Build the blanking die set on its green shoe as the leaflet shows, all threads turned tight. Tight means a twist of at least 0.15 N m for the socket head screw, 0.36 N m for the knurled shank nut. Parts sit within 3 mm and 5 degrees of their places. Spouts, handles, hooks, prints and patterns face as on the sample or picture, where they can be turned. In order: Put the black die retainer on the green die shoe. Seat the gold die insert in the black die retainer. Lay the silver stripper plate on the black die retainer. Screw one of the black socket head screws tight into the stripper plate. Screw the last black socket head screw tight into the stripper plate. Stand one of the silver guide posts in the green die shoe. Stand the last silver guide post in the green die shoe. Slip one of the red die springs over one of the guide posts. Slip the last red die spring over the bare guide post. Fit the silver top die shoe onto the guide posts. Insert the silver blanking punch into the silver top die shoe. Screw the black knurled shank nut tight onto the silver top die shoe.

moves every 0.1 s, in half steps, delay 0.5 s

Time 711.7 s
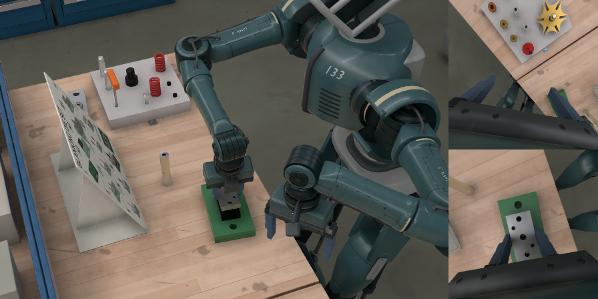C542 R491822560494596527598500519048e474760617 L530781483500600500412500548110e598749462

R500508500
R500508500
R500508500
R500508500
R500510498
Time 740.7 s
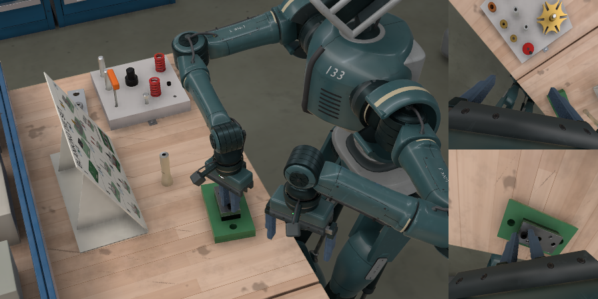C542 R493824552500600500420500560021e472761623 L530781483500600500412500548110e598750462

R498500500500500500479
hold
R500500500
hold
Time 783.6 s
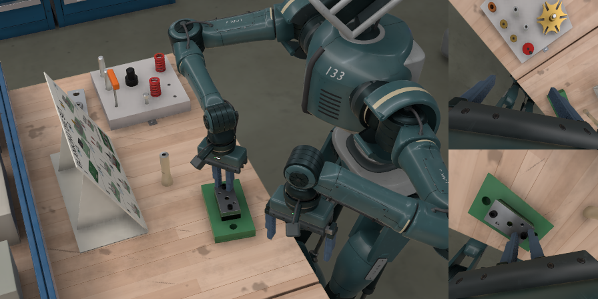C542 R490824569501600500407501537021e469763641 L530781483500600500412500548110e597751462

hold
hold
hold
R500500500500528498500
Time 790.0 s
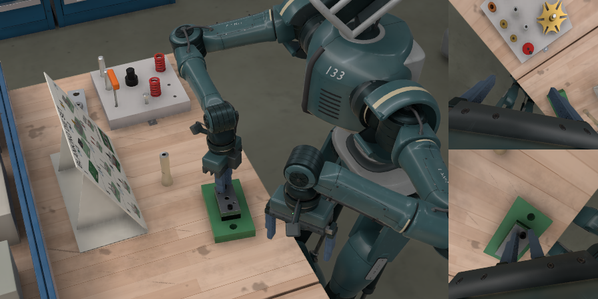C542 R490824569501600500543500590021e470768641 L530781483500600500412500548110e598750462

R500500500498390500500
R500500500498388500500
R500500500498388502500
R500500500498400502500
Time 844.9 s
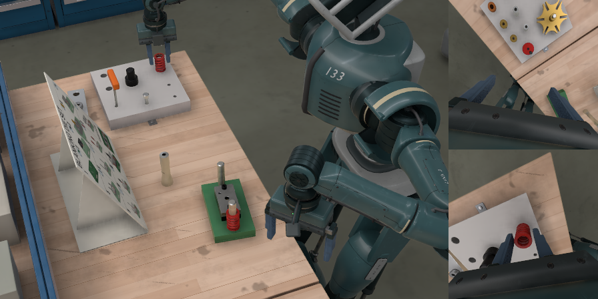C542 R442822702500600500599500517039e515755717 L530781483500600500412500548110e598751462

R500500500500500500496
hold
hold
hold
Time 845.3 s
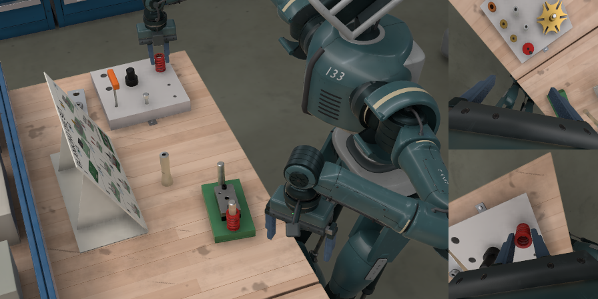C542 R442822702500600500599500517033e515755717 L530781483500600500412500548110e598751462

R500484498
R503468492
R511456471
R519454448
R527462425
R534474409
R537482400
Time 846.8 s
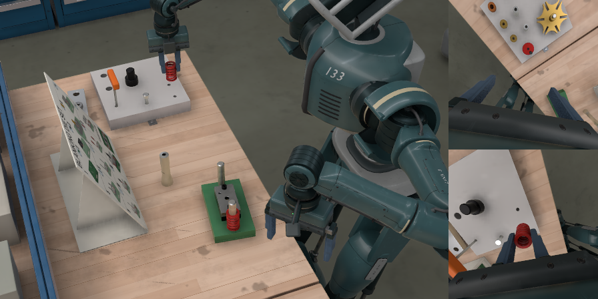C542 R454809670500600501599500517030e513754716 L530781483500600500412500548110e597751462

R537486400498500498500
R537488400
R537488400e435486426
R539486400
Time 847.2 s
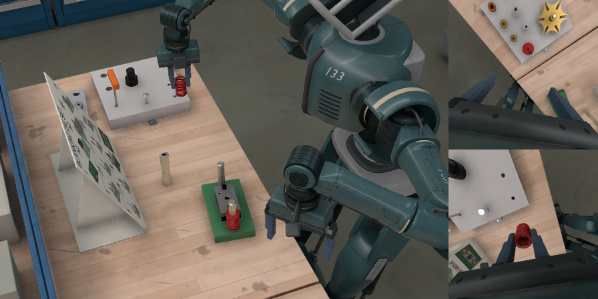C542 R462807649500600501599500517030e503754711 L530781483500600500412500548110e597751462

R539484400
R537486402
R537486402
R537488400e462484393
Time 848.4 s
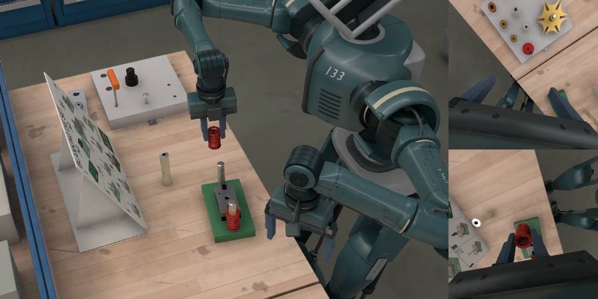C542 R485799585500600500599500517030e469747657 L530781483500600500412500548110e598751462

hold
hold
R500506500
R500512500
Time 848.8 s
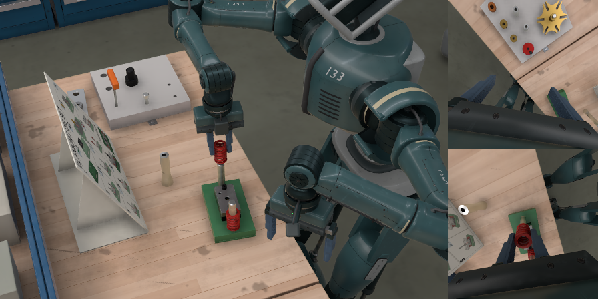C542 R488802577500600500599500517030e469748649 L530781483500600500412500548110e597751462

R500516500
R498516500
R500520500
R500524500
R502536500
R500546500
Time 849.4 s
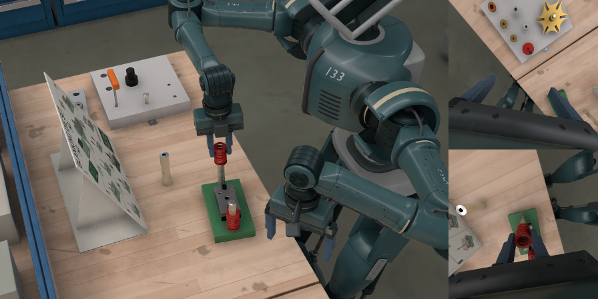C542 R488803577500600500599500517030e469749649 L530781483500600500412500548110e597751462

R500550500
R500548502
R502544500
R500540500
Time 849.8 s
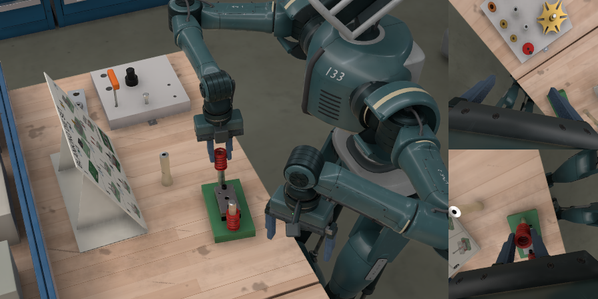C542 R488808577500600500599500517030e468751649 L530781483500600500412500548110e597751462

R500528500
R500518500
R500514500
R500512500
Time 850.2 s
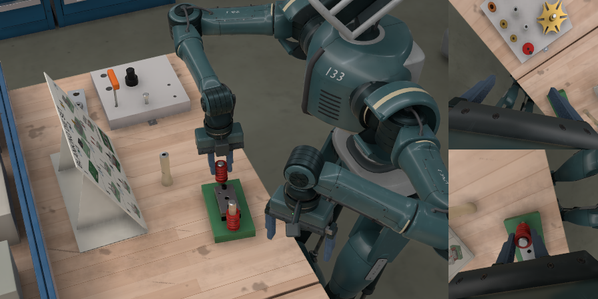C542 R488819577500600500599500517030e468757649 L530781483500600500412500548110e597751462

R500506500
hold
hold
R500502500
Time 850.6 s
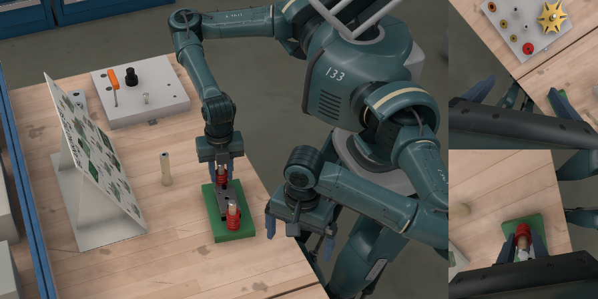C542 R488825577500600500599500517030e468760649 L530781483500600500412500548110e597751462

R500502500500500498513
hold
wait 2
R500496500
R500486500
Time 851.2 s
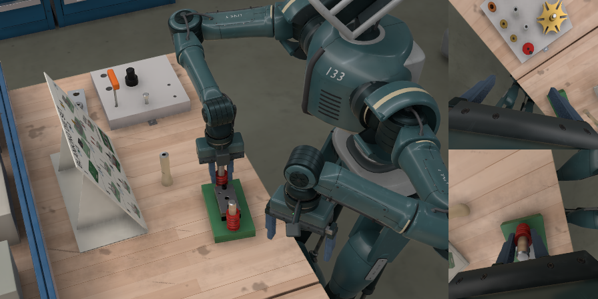C542 R488826577500600500599500517031e469761648 L530781483500600500412500548110e597751462

R500474500
R498454502
R493440507
R478432520500498500500
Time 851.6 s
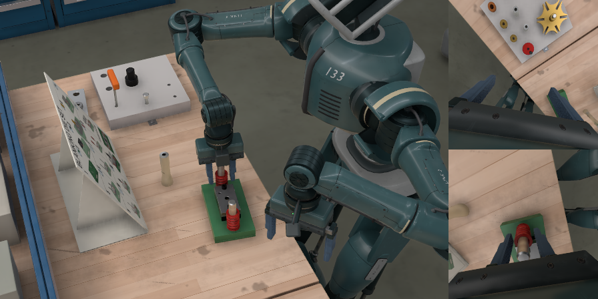C542 R488826577500600500599500517043e469761648 L530781483500600500412500548110e597751462

R461432538500498500518
R445442553500498500500
R433456562500498500500
R428466565502496500500e517480571
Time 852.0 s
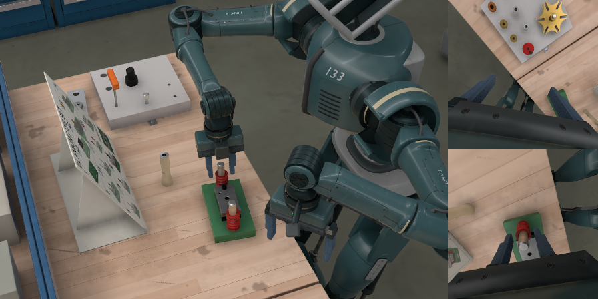C542 R488818577500600500599500517043e468758649 L530781483500600500412500548110e597751462

R428470567
R428470567500498502500
R430470567500498502500
R428470569502496500500
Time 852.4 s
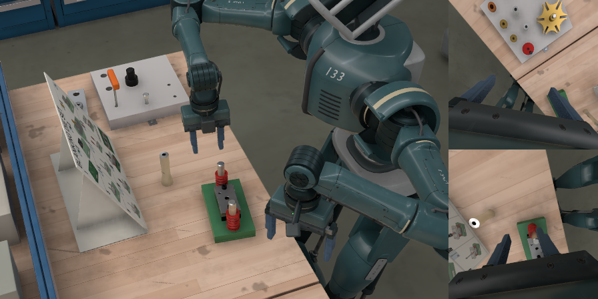C542 R479805586501600500598500518057e469751659 L530781483500600500412500548110e597751462

R428470567
R428470567500498502500
R430472567500498502500
R437480560
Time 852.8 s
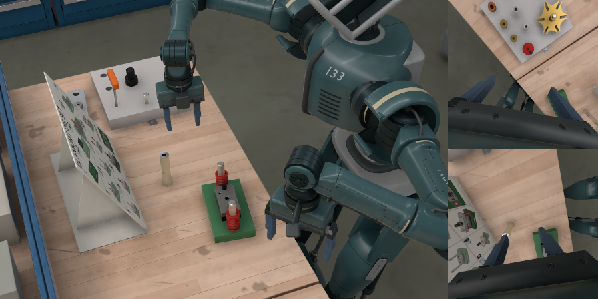C542 R463798601500600500598500521061e474748673 L530781483500600500412500548110e598751462

R446490551500498500500
R463504536
R478514520502498502500
hold
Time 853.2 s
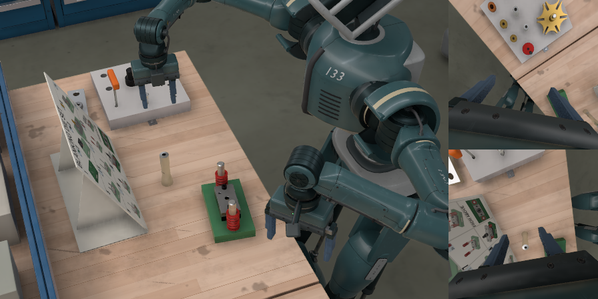C542 R448792616500600500597500523061e478747683 L530781483500600500412500548110e598751462

R498504500
hold
hold
B501498500
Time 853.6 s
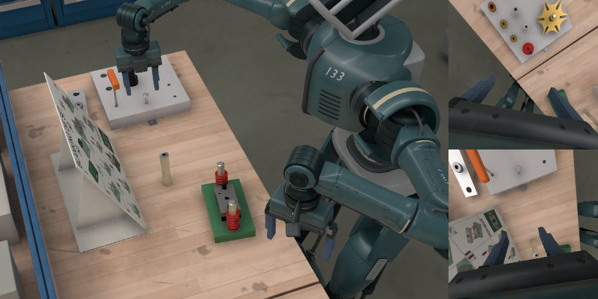C542 R438790626501600500597499524061e480748686 L530781483500600500412500548110e598751462

B504493500
B509485500
B513478500
B516472500
B518469500
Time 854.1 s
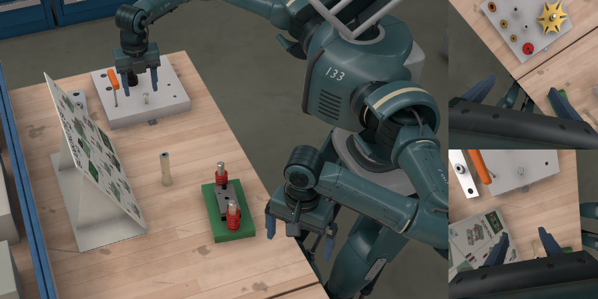C542 R438791626500600501597500524061e480748686 L530781483500600500412500548110e597751462

B519468500
B518469500
B515473499
B512479499
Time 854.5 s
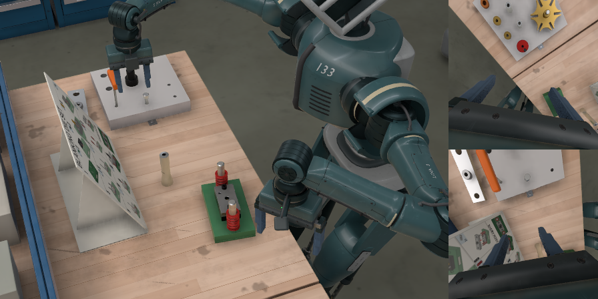C542 R431791631500600501597500524061e475748690 L523781488500600500412500548110e593751466

B508486500
B504493501
hold
hold
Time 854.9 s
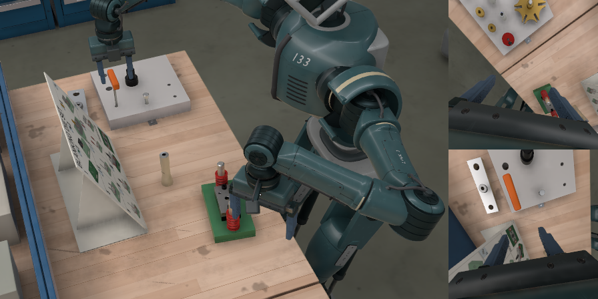C542 R419792641500600501597500524061e463748700 L511781498500600500412500548110e580751476

hold
hold
hold
hold
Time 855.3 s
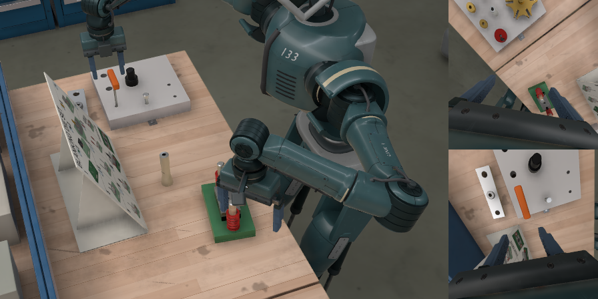C542 R414792645500600500597500524061e457748706 L506781502500600500412500548110e574751481

R496488502
R487478507
R468490519
R449514531
R437540538
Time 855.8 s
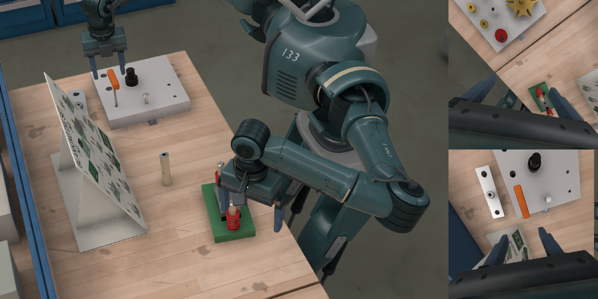C542 R415791645500600501597500524061e457748705 L507781502500600500412500548110e575751481

R433556540
R435566540
R437572540
R443576535
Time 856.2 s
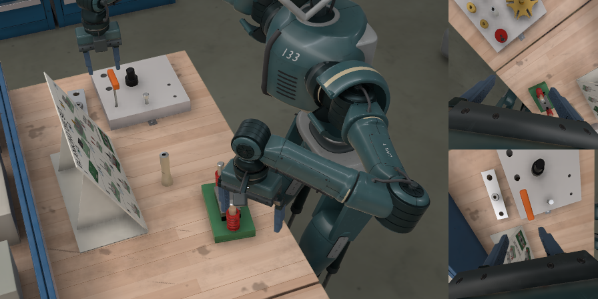C542 R410789648500600500597500524061e457747705 L507781502500600500412500548110e575751481

R449580531
R460576524
R472566519
R483550512
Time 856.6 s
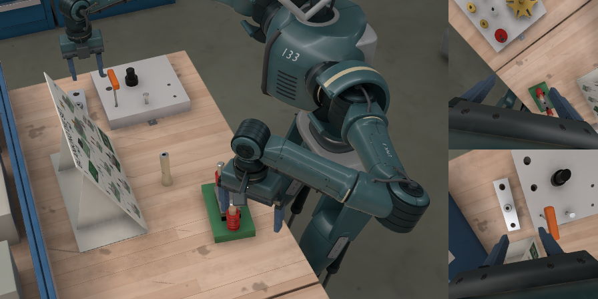C542 R396802657501600500597499524061e455751703 L507781502500600500412500548110e575751481

R490534505
R496518500
hold
hold
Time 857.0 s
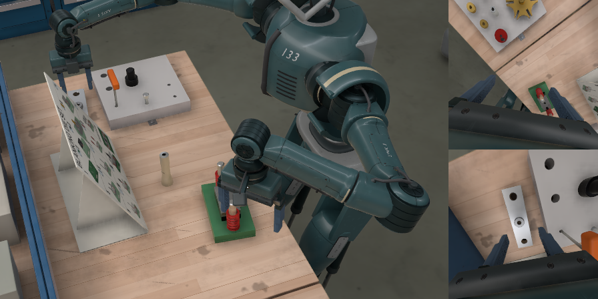C542 R386818663501600500597499524061e452758698 L507781502500600500412500548110e575751481

hold
hold
R500510500498502500500
R500522500
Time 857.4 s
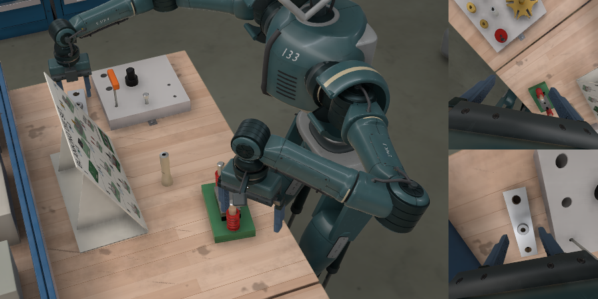C542 R384824664500600500597500524061e452761695 L507781502500600500412500548110e575751481

R500532500
R500538498500502500500
R500538500
R500536500
R500530500
R500524500
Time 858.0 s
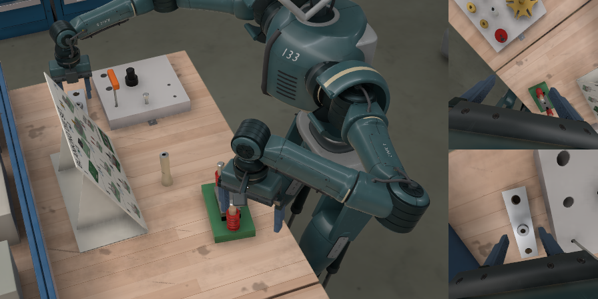C542 R384826664500600500597500523061e452762695 L507781502500600500412500548110e575751481

R500512500
hold
hold
R500500500500500500460
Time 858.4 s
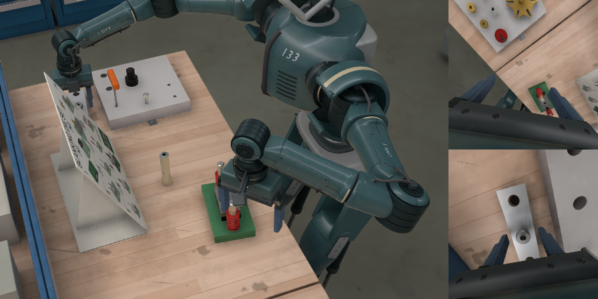C542 R384834664500600500597500522061e452766694 L507781502500600500412500548110e575751481

R500500500500500500460
R500500500500500500460
R500500500500500500460
R500500500500500500490
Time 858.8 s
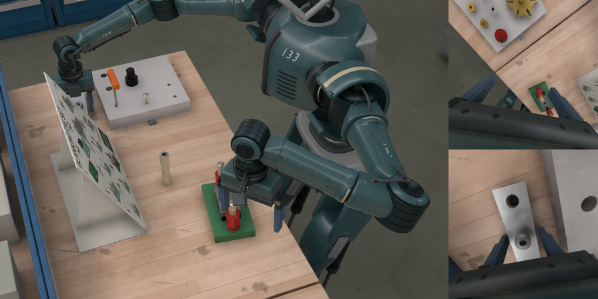C542 R384837664500600500597500523061e452767693 L507781502500600500412500548110e575751481

R500500500500500500490
R500500500500500500490
hold
hold
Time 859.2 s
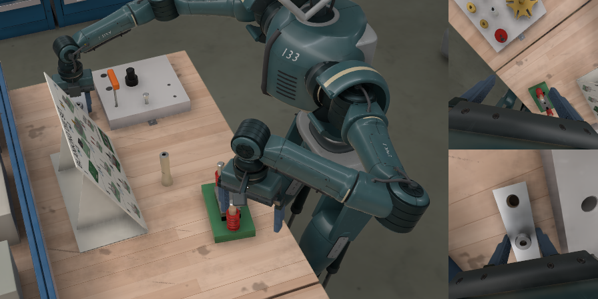C542 R384837664500600500597500523050e452767693 L507781502500600500412500548110e575751481

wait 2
R500484500
R502466498
R505438493
R511414489
R516400482
R524396476e506450520
R529398471
R535402467
R548418453
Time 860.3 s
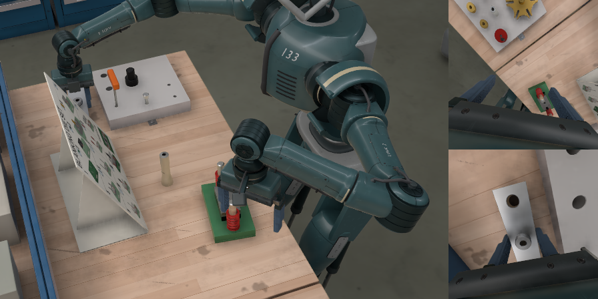C542 R385831663500600500597500523050e452764695 L507781502500600500412500548110e575751481

R561438442
R572462431
R578482427498502500500
R579494424
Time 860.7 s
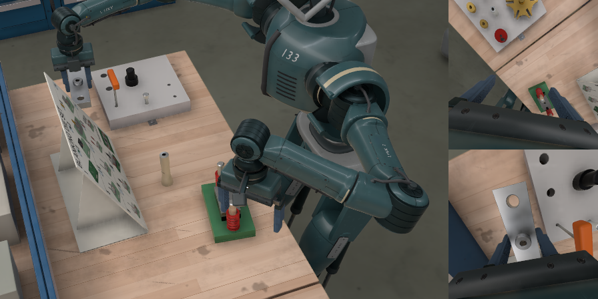C542 R390810659500600500597500523050e453755699 L507781502500600500412500548110e574751481

R579498424
R579500422500500498500
R579500422
R579498424
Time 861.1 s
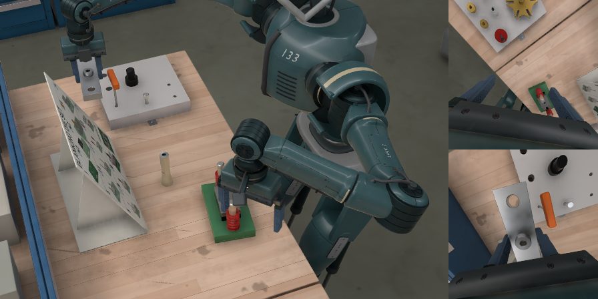C542 R402796647499600500597501523050e454750700 L507781502500600500412500548110e574751481

R579498424e484492457
R579498424500502500500e483488449
R579498424e485488443
R580502426
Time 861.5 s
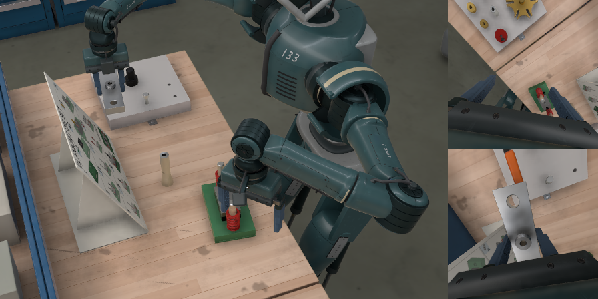C542 R421796628499600500598501521050e452750695 L507781502500600500412500548110e574751481

R580504426500502498500
R577504425
R577506425
R578506427
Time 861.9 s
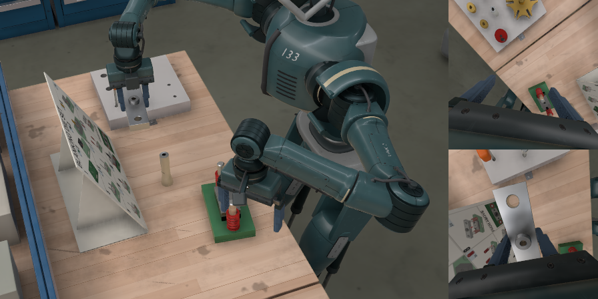C542 R438796612499600500598501521050e448748684 L507781502500600500412500548110e574751481

R580506426
R580508426
R578508427
R578508427498502500500
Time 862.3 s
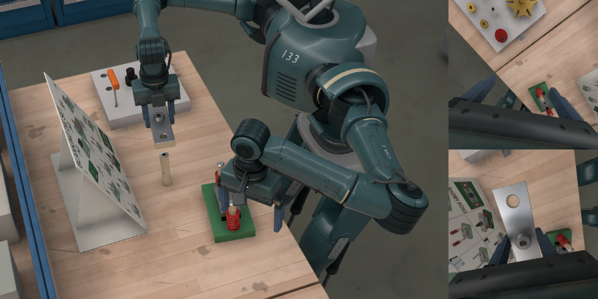C542 R453798598500600500598500520050e446748672 L507781502500600500412500548110e574752481

R576508427
R570512433
R559518444
R539522464
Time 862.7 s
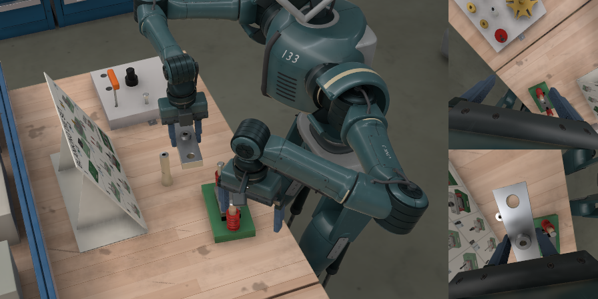C542 R469800581500600500598500520050e447748652 L507781502500600500412500548110e574752481

R520520482
R505512493
hold
hold
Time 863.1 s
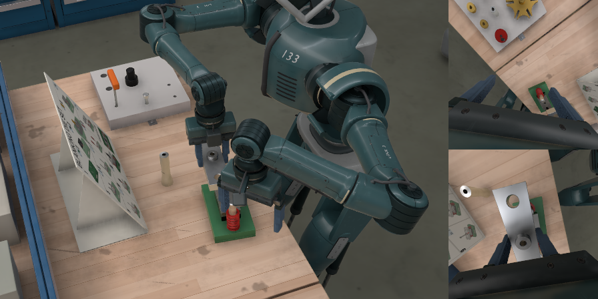C542 R485802566499600500598501519050e453748633 L507781502500600500412500548110e574752481

hold
hold
R502500500
R502504500
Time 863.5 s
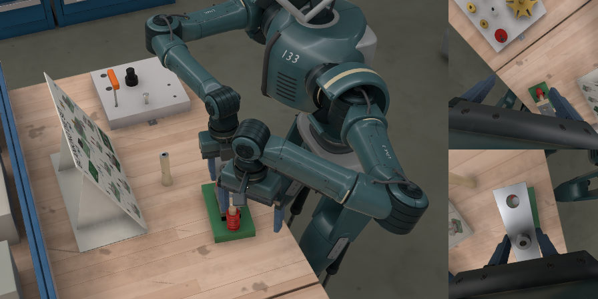C542 R491807560499600499598501519050e456750626 L507781502500600500412500548110e574752481

R502508500
R500508500
R500508500
R500508500
R500508500
R500508500
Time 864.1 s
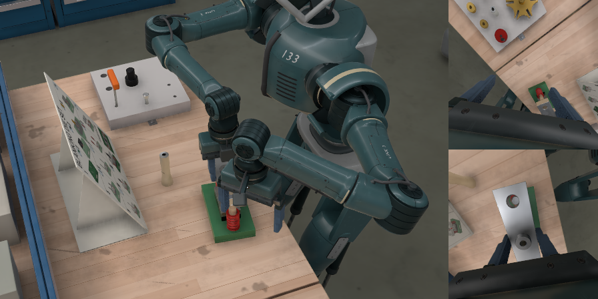C542 R491807560499600499598501519050e456751626 L507781502500600500412500548110e574752481

R500508500
R500508500
R500510500
R500510500
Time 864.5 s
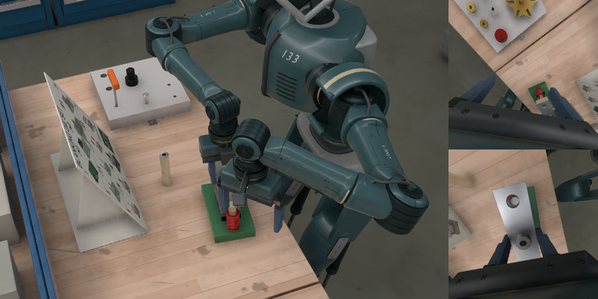C542 R491810560499600499598501519050e456752626 L507781502500600500412500548110e574752481

R500510500
R500508500
R500508500
R500508500
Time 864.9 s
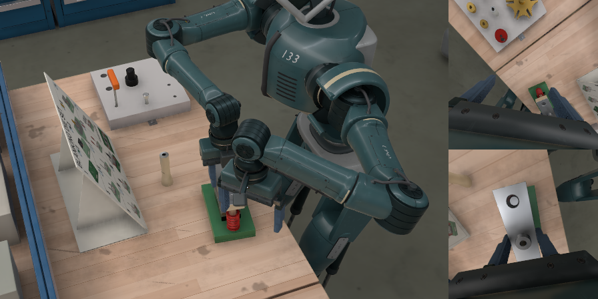C542 R491812560499600499598501519050e456753626 L507781502500600500412500548110e574752481

R500508500
R500508502
R500508502
R500508500
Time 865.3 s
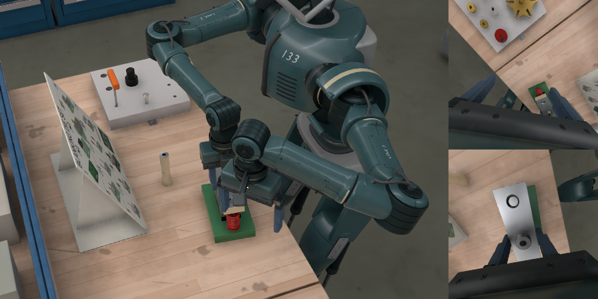C542 R491815560499600499598501519050e456755626 L507781502500600500412500548110e574752481

R500508500
R500508500
R500510500
R500510500
